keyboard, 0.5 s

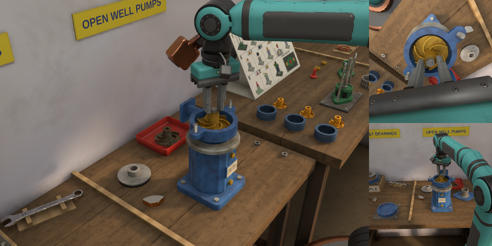R 71 473 842, 0 100 0, -92 0 -40, 26. Camera 1480, 0 53 85, 100 1 0

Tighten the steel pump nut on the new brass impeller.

> q59
